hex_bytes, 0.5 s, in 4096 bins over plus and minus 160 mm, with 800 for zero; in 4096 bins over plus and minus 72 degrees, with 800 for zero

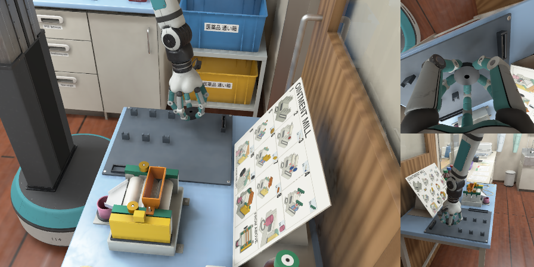R -3 724 927, 19 98 -12, 19 -15 -97, 43, tips 0 -30 146, 28 -8 146, 16 24 146, -17 25 146, -29 -10 146. Base. Camera 776, 2 66 75, 100 -4 0

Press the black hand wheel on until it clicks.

7049DA76475D91BBDBD1B80080080080080080080080080080080080080380D7FD800800800
